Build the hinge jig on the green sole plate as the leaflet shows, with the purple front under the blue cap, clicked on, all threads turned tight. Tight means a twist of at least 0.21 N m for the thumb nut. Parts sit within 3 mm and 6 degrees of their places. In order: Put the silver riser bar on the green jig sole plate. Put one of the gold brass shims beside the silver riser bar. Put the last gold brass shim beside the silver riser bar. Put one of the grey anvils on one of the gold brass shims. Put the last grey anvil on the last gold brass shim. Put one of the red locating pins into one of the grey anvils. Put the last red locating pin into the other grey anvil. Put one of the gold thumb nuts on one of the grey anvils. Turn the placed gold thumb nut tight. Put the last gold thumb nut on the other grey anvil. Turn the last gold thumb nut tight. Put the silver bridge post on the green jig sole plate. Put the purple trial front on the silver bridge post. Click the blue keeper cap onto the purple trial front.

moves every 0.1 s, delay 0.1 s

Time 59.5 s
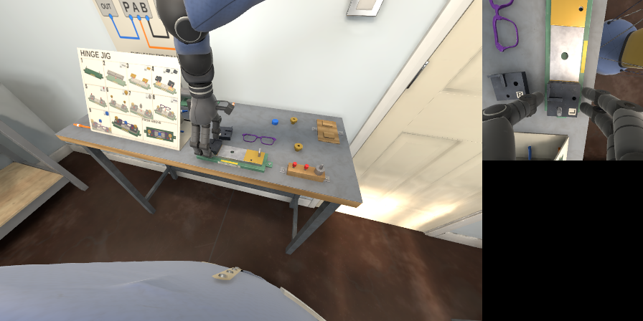C549 R474593353498600500473499404066t500455676i515544678m485544678e570461316

R501469505500499500500m500501500e503486487
R505472516500498500500
R510478528500496499500
R513488537500494499500
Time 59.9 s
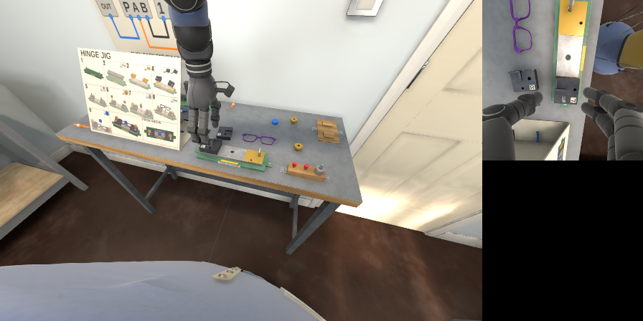C549 R475581356498600500474500403071t500452676i515546678m485546678e571455311

R514496540500493499500e491501502
R513506538501494499500e490504505
R511513531501495499500
R507519520501497499500
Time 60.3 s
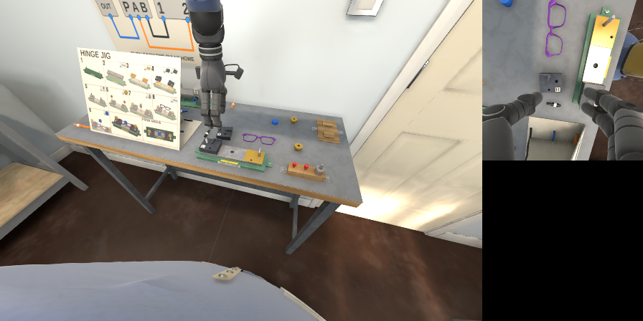C549 R482579373499600499484499401071t500452676i515546678m485546678e568455311

R504522510
R501521503
R500516500
R499509499
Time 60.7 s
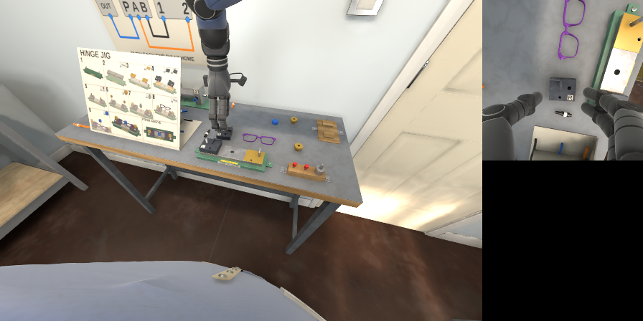C549 R484588379500600500486500401071t500452676i515546678m485546678e567460315

hold
hold
hold
R499505499500499500500
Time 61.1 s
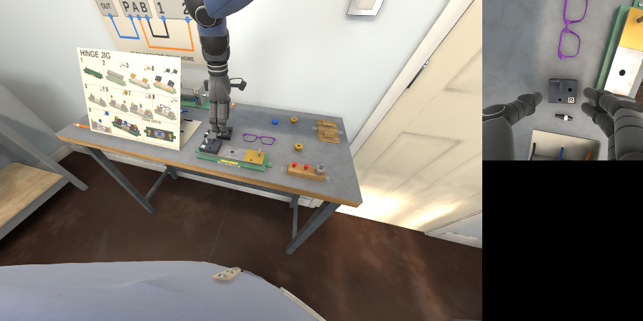C549 R484591379500600500486500401071t500452676i515546678m485546678e567461317

R499512499501498500500
R499515499
R499513499
R499510500
